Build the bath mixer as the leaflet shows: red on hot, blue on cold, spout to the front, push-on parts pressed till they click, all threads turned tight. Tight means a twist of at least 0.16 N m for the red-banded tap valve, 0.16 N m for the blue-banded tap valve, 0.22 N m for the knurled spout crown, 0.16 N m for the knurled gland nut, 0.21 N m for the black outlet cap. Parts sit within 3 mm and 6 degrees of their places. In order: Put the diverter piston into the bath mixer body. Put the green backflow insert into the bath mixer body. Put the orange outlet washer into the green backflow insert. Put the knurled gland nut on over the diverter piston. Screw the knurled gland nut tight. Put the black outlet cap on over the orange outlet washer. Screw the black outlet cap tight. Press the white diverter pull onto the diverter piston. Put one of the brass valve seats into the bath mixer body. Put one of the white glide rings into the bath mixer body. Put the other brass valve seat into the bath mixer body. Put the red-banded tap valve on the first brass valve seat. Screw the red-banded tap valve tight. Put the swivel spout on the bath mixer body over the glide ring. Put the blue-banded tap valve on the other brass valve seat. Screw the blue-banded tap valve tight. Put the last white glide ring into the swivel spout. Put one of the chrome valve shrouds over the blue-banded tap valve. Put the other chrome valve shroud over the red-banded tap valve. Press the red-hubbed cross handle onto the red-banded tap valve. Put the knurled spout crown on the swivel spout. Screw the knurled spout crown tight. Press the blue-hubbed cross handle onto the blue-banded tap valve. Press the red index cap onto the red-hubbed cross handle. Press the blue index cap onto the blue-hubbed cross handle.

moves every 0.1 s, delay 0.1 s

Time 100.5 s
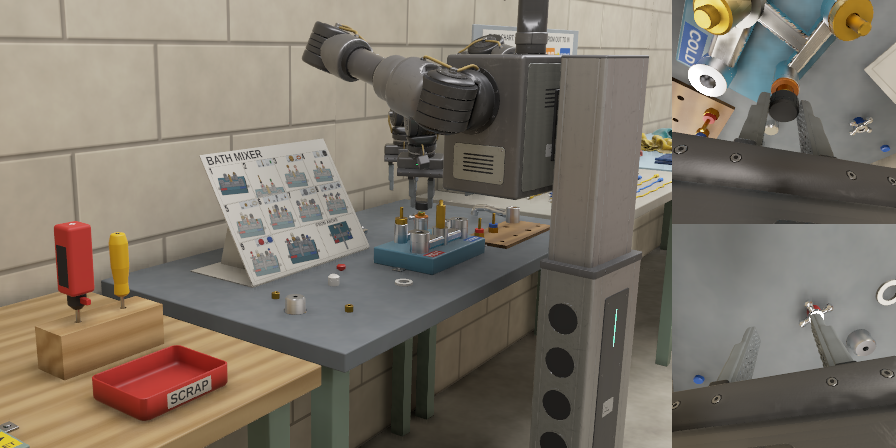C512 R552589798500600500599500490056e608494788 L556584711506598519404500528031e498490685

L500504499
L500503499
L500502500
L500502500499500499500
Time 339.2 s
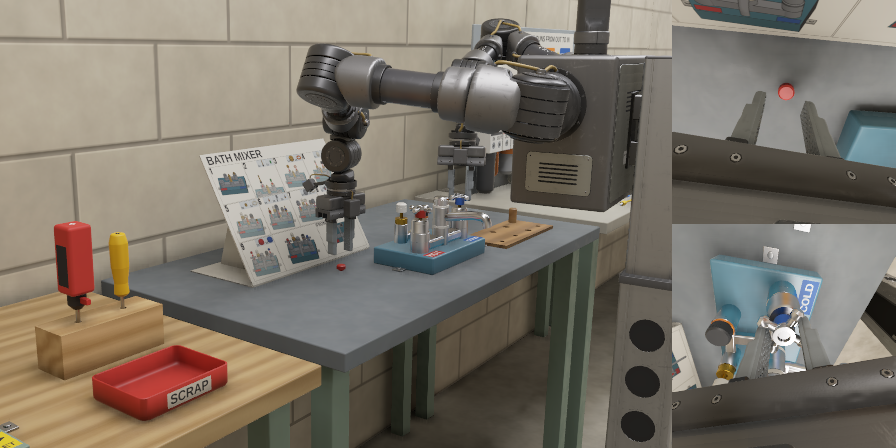C512 R578579708498599490596499473031e609484762 L505601667500600501573500569039e498502613

R500501500
R500503500
R500505500
R500507500
R500509499
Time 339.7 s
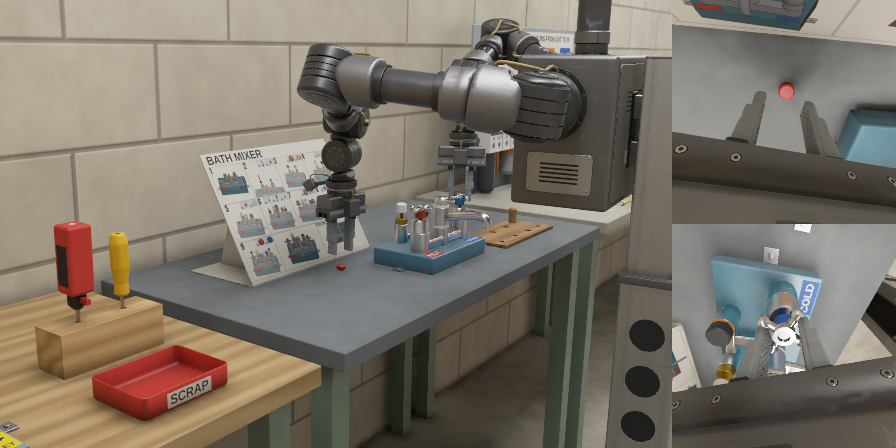C512 R578579708498600490596500473031e609484762 L505601667500600501573500569039e498502613

R500511499
hold
hold
R500507500
R500504500
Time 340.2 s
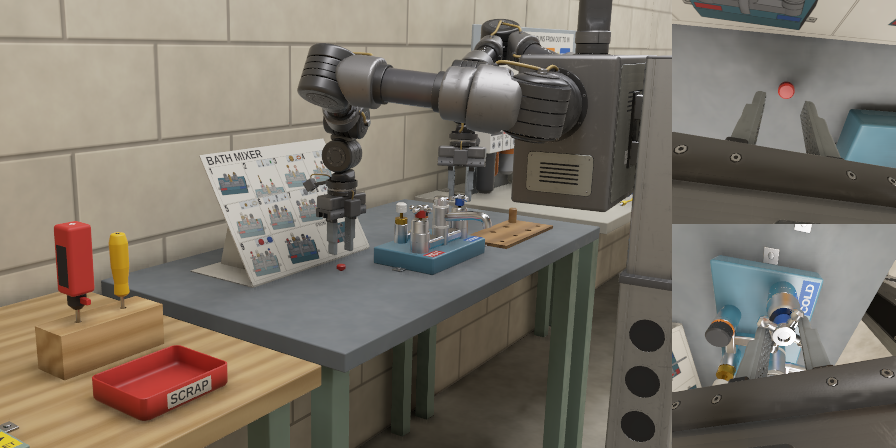C512 R578579708497600490596500473031e609484762 L506601667499600501573500569039e498502613

R500500500
R500497500
hold
hold
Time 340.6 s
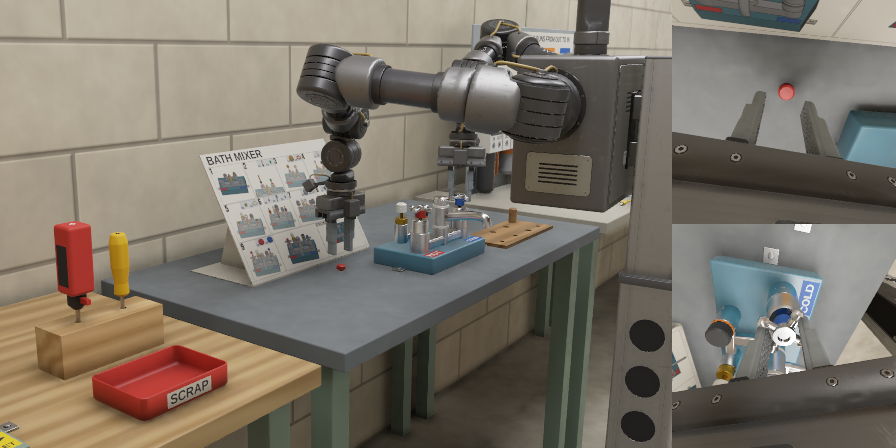C512 R578579708498599490596500473031e609484762 L505601667500600501572500569039e498502613

R500499500500500500500
hold
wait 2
R500499500500500500522 L500508502
L501517503
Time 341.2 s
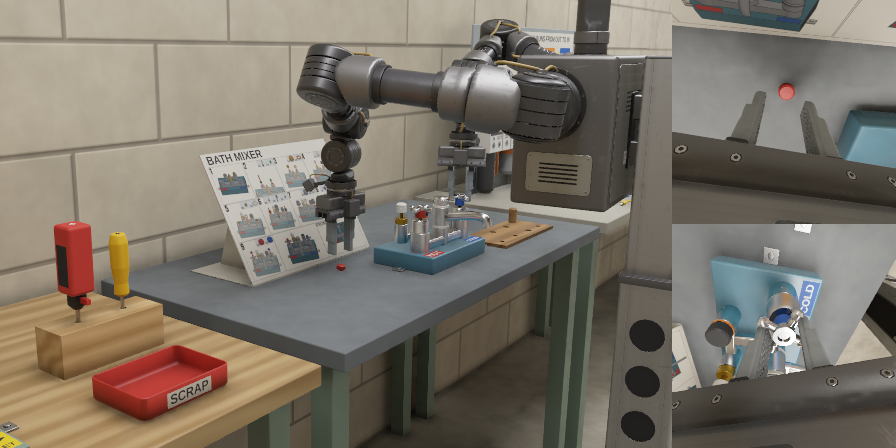C512 R578579708498600491596500473031e608484762 L505601667500600501572500569039e498502613

L501520502
L500518501
L500510500
L500503500
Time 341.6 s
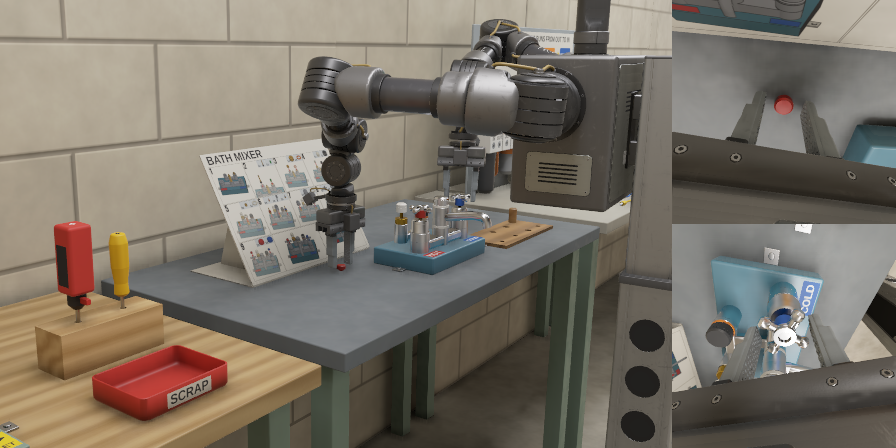C512 R578579708498600491596500473053e608484762 L506609668500600500573500569039e498508615

hold
hold
L500499500500500500473
hold
hold
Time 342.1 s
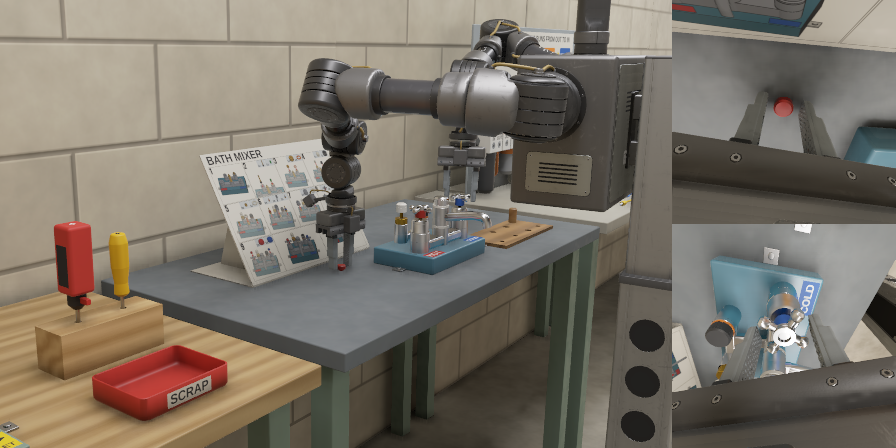C512 R578579708498600491596500473053e608484762 L505610668500600501573500569028e499509615

hold
hold
hold
R500486501 L501489499500500500492
R496475504500499500487 L503478500
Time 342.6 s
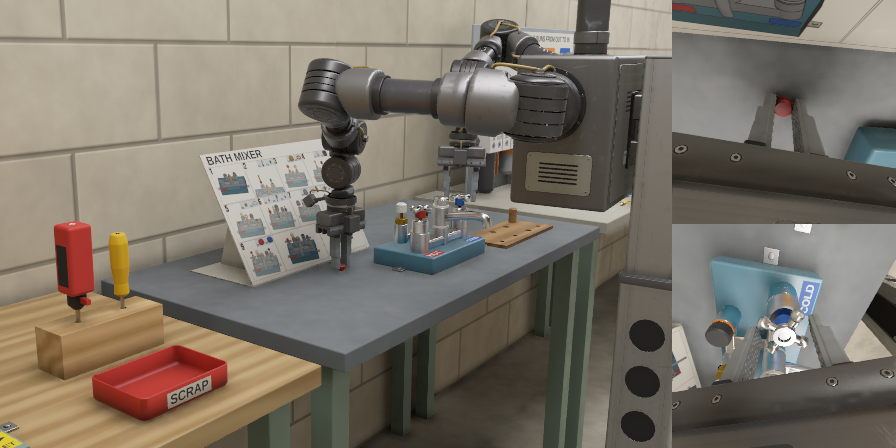C512 R578577708498600490596500473053e609483762 L505608668500600501573500569019e498508615

R484476517501495500500 L511466501
R472486531502492500500 L520460502
R465494540503491500500e500498499 L526458504
R463500543503490499500e493499495 L530461504
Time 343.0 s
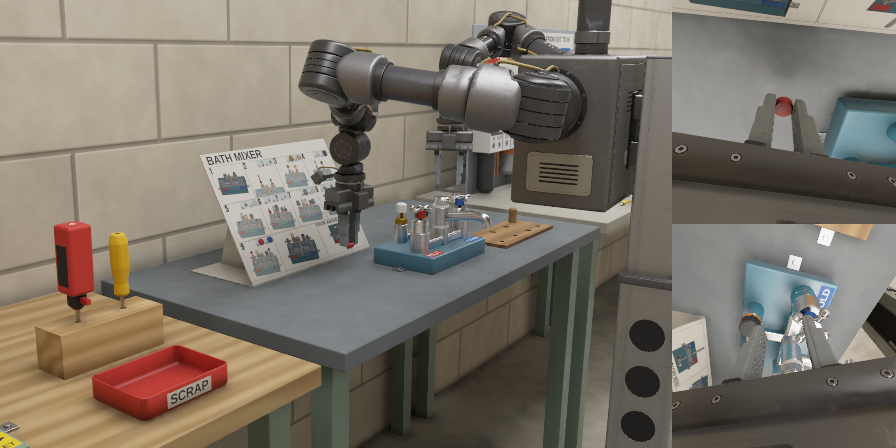C512 R570570717498600492598500481040e613479762 L511595668499600501572500569019e499500614

R462503542504490499500 L535463504
R462505541504490500500 L538465504e512473510
R463508540504490501500 L540467504e515472513
R466511539504491501500 L541469506e519468515
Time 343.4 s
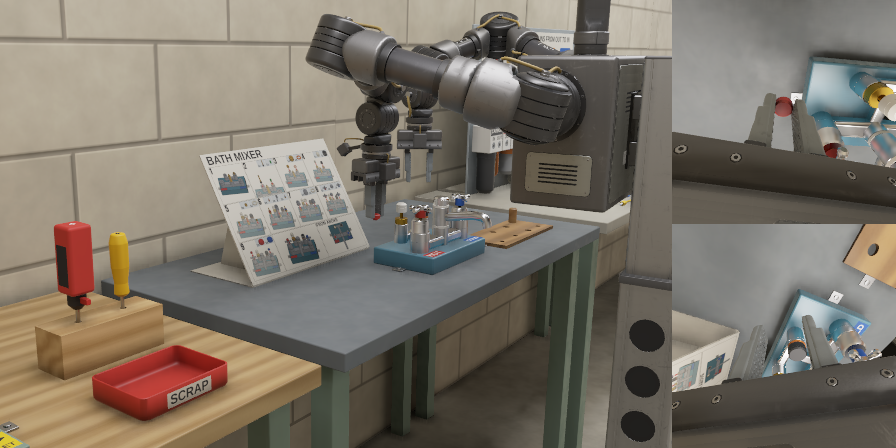C512 R554572736501600496600499496040e608480760 L527579670499600501572500569019e503489617

R474514530503492501500 L542473506e521470516
R483515519502494501500 L543477505
R491510509 L537486504
R497503503501499500500 L529495503
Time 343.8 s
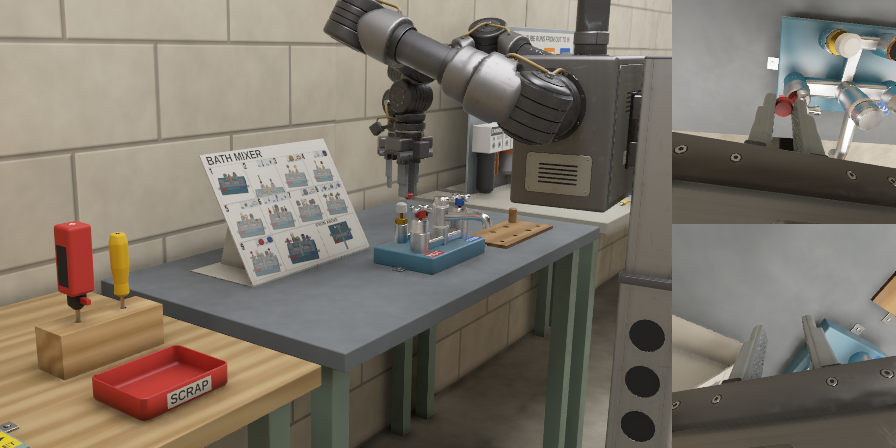C512 R544578747500600499600500507040e601484757 L545568672499600501573500569019e511477623

L516505502
R500499499 L505510501
L500508500
hold
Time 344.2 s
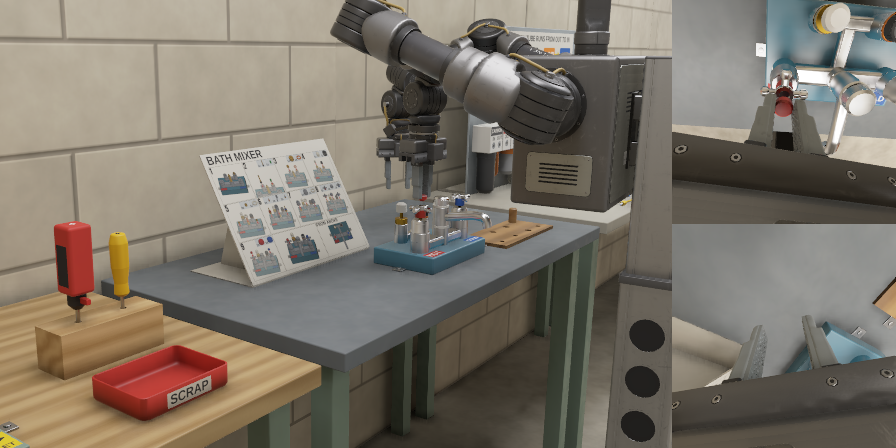C512 R544579747500600500600500507040e600485756 L550571672500600500572500569019e514478628

hold
hold
hold
L499499500
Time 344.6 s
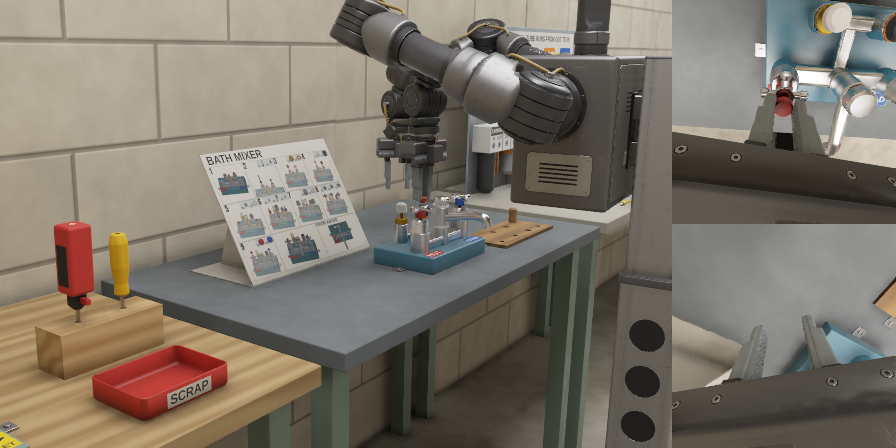C512 R544579747500600500600500507040e600485756 L551571672500600501573500569019e514478628

L498500501
L498501503
L499503502
L500504501
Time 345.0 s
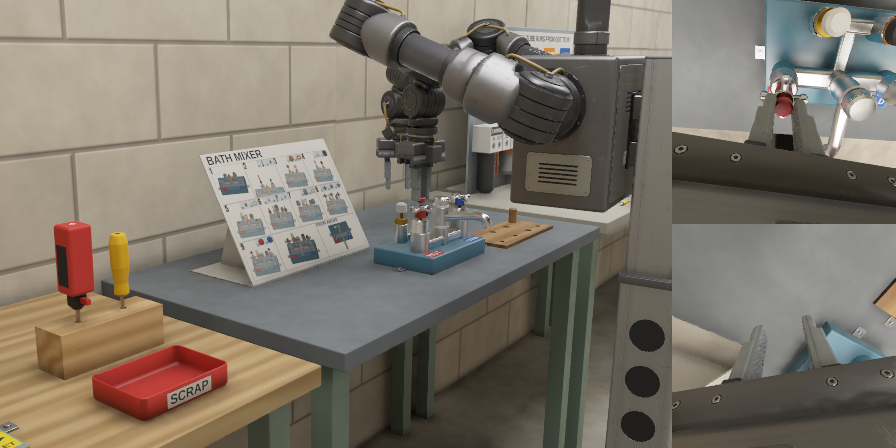C512 R544579747500600500600500507040e600485756 L550572673500600501573500569019e514479629

L500504500
L499503500
L500502500
L500503500
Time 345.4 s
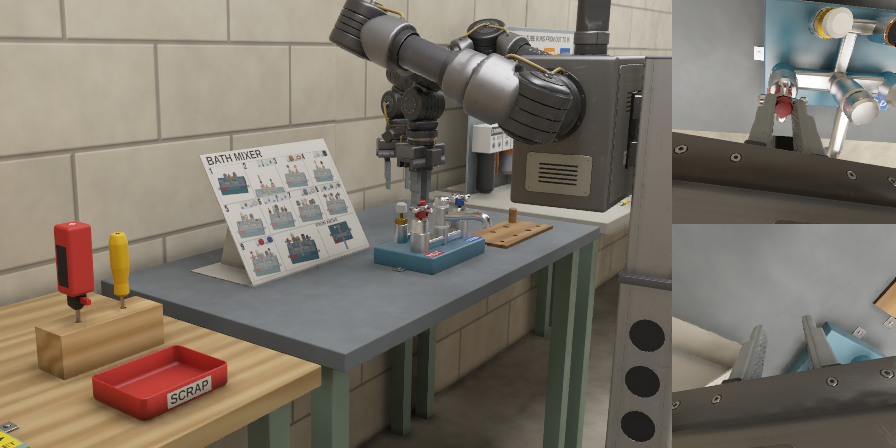C512 R544579747500600500600500507040e600485756 L550574673500600501573500569019e514480629

L499504500
L500499500
hold
hold
L499499500
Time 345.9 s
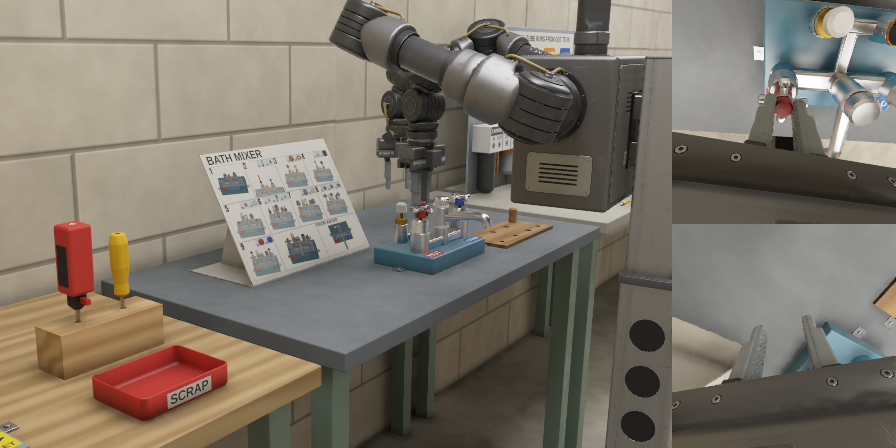C512 R544579747500600500600500507040e600485756 L550574673500600501573500569019e514481630

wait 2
L499501500
L499504500
L499506500
L499508500
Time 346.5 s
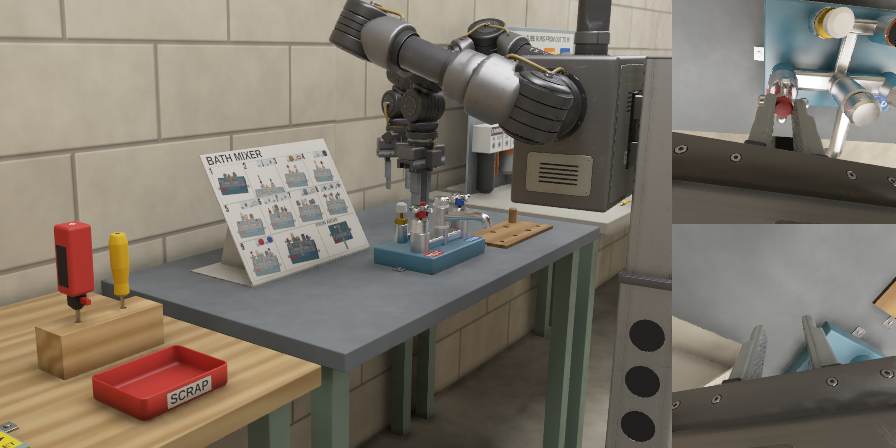C512 R544578747500600500600500507040e600485756 L550574673500600501573500569019e514481629

L499510500
L499511500
hold
L499509500
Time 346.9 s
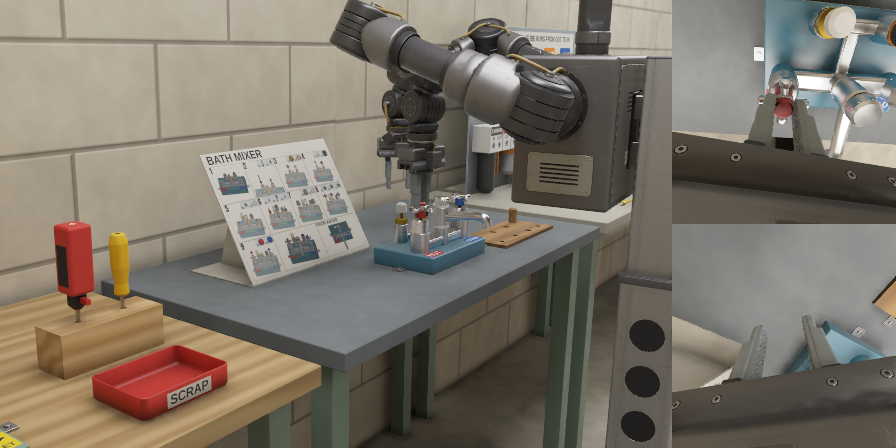C512 R544578747500600500600500507040e600485756 L550575673500600501572500569020e514481630

L499506500
L499503500
L499499500
L499497500
L499496500
